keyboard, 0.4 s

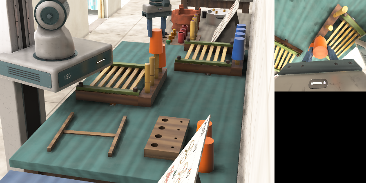R 79 524 1822, -1 100 0, -90 -1 -44, 48. Base. Camera 1542, 0 40 92, 100 0 0

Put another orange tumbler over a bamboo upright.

> f71 x6
